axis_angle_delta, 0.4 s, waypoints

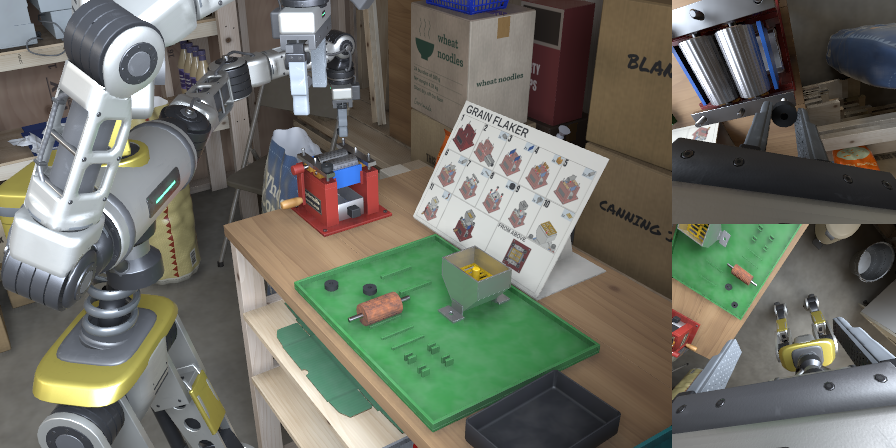R 339 39 506, 0 0 -100, 0 -100 0, 110. L 250 725 185, 0 0 -100, -23 97 0, 28. Base. Camera 564 -904 817, -18 86 -48, 98 18 -5

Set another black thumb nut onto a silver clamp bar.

left position: 0.0 -0.1 -2.2; rotation: 0.01 -0.11 -0.99 2.0; gripper: 0.0
